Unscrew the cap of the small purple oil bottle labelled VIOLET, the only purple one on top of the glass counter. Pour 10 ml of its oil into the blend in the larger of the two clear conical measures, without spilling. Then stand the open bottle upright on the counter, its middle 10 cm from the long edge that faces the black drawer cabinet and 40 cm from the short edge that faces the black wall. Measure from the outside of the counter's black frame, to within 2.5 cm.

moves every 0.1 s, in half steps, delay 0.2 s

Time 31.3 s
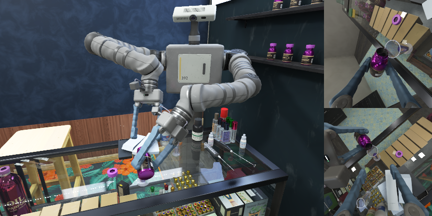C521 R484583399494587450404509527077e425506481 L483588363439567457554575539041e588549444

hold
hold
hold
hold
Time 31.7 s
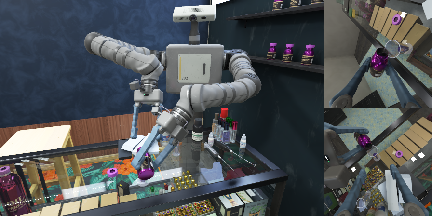C521 R484583399494587450404509527077e425506481 L483588363439567457554575539041e588549444

hold
hold
hold
hold
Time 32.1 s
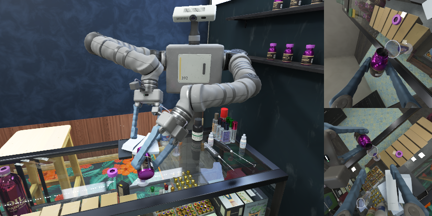C521 R484583399494587450404509527077e425506481 L483588363439567457554575539041e588549444

hold
hold
hold
hold
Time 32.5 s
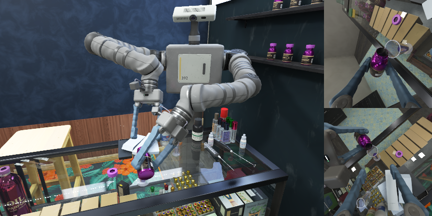C521 R484583399494587450404509527077e425506481 L483588363439567457554575539041e588549444

L498498500498504496500
L498498500494506496500
L496498500494506496500
hold
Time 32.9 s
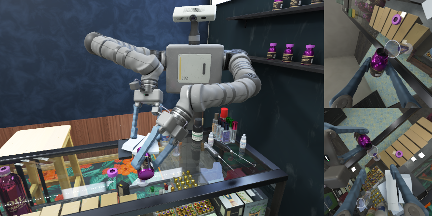C521 R484583399494587450404509527077e425506481 L483587363439567457556574537041e587548444

L500498500498502498500
L500500500
hold
L500500500
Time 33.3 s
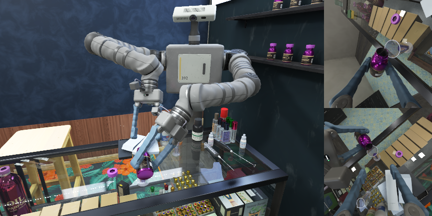C521 R484583399494587450404509527077e425506481 L483587363439567457557574536041e587548444

hold
hold
hold
hold
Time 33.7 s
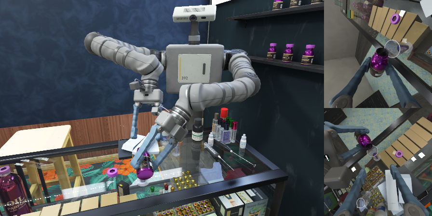C521 R484583399494587450404509527077e425506481 L483587363439567457557574536041e587548444

hold
hold
L498500500498504498500
L498498500496506498500
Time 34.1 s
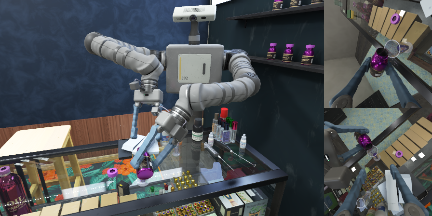C521 R484583399494587450404509527077e425506481 L483587363439567457557574536041e587548444

hold
hold
hold
hold
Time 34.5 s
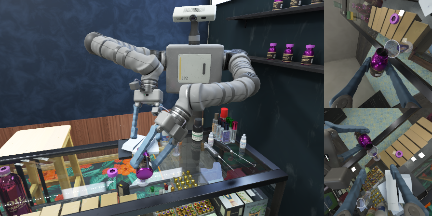C521 R484583399494587450404509527077e425506481 L483587363439567458558574533041e586548444

L500500500
hold
hold
hold
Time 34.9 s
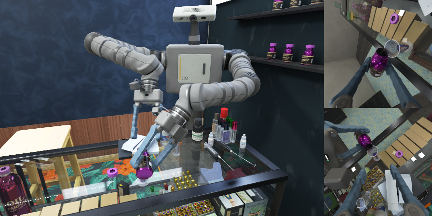C521 R484583399494587450404509527077e425506481 L483587363439567458558574533041e586548444

hold
hold
hold
L500500500498500498500
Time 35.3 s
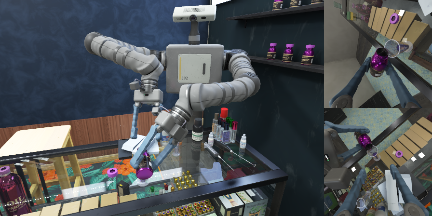C521 R484583399494587450404509527077e425506481 L483587363439567458558574533041e586548444

L500500500498502498500
hold
hold
hold
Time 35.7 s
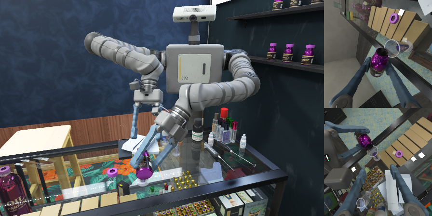C521 R484583399494587450404509527077e425506481 L483587363439567457559574532041e586548444

hold
hold
hold
hold
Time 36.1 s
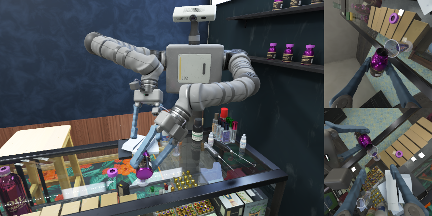C521 R484583399494587450404509527077e425506481 L483587363439567458559574532041e586548444

hold
hold
hold
hold
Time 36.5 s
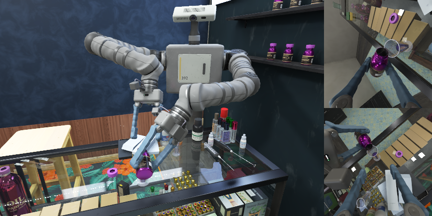C521 R484583399494587450404509527077e425506481 L483587362439567457559574532041e586548444

hold
hold
hold
L498498500498500500500
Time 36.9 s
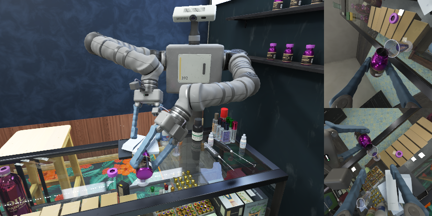C521 R484583399494587450404509527077e425506481 L483587363439567457559574532041e586548444

L498498500498502500500
hold
hold
hold
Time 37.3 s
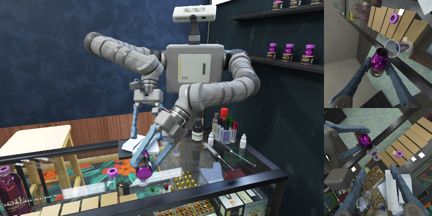C521 R484583399494587450404509527077e425506481 L482587362439567457560574531041e586548444

hold
hold
hold
hold
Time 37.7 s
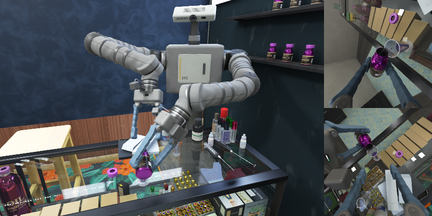C521 R484583399494587450404509527077e425506481 L482587362439567457560574530041e586548444

hold
hold
hold
hold
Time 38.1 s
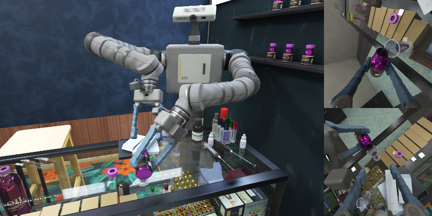C521 R484583399494587450404509527077e425506481 L482587362439567457560574531041e586548444

hold
hold
hold
hold
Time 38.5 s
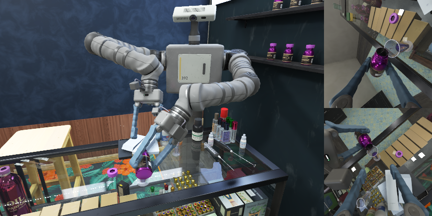C521 R484583399494587450404509527077e425506481 L482587362439567457560574531041e586548444

hold
hold
hold
hold
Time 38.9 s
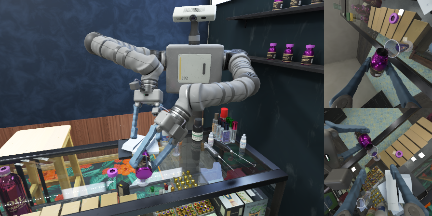C521 R484583399494587450404509527077e425506481 L482587362439567457560574531041e586548444

hold
hold
hold
hold
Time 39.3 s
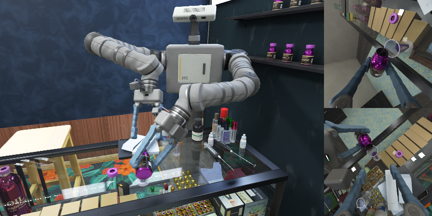C521 R484583399494587450404509527077e425506481 L482587362439567457560574531041e586548444

hold
hold
hold
hold
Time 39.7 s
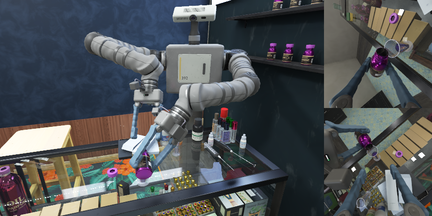C521 R484583399494587450404509527077e425506481 L482587362439567457560574531041e586548444

hold
L500500500498500498500
hold
hold
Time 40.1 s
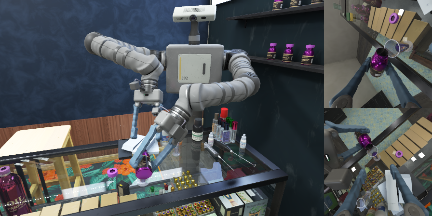C521 R484583399494587450404509527077e425506481 L482587362439567457560574530041e586548444

hold
hold
hold
hold
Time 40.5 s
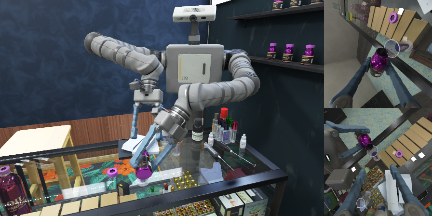C521 R484583399494587450404509527077e425506481 L482587362440567457560574530041e586547444

hold
hold
hold
hold
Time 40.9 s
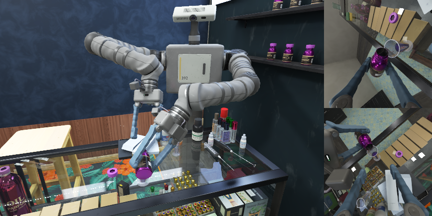C521 R484583399494587450404509527077e425506481 L482587362439567457560574530041e586547444

L504502500510492507500
L508504502517482511500
L512504503521478515500
L510504503519478515500
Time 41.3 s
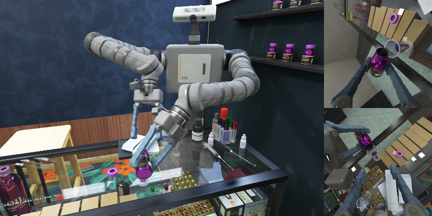C521 R484583399494587450404509527077e425506481 L483587363439567457556574536041e586548444

hold
L504502502508492506500
hold
hold
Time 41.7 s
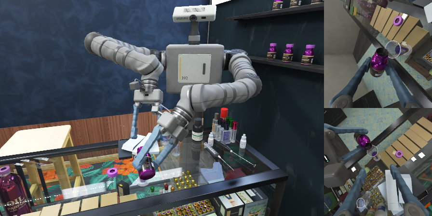C521 R484583399494587450404509527077e425506481 L484588363439567457549574545041e588549444

hold
hold
hold
hold
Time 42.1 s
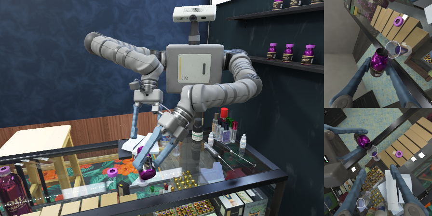C521 R484583399494587450404509527077e425506481 L484588363439567457549574546041e589549444

hold
hold
hold
L502500498504496502500
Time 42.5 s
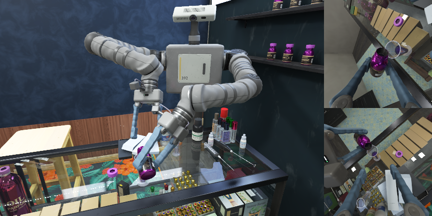C521 R484583399494587450404509527077e425506481 L484588363439567457549574546041e589549444

L504502498508492504500
L508504496513484509500
L514508495521476513500
L520512493527470520500
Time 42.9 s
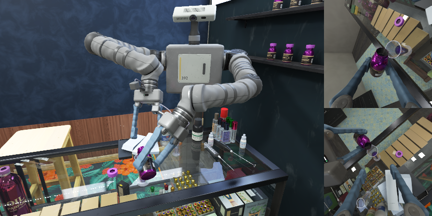C521 R484583399494587450404509527077e425506481 L485588363439567457546573550041e589550444

L522512493531468522500
L526504494531466522500
L528488494531466522500
L530466494531466522500
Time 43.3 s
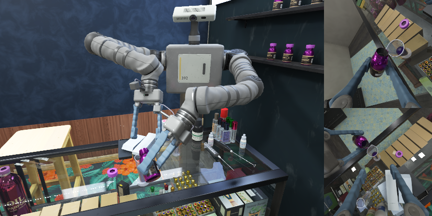C521 R484583399494587450404509527077e425506481 L488590362439567458529569567041e591552444

L534450496533466524500
L532450506534470526500
L527464518534474530500
L522484531534478532500
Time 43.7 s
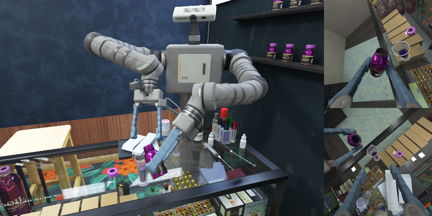C521 R484583399494587450404509527077e424506481 L493584361439567458508558581041e595551443

L520500541534480534500e554554509
L517508547534482536500
L517516549534484536500
L515518551534484536500
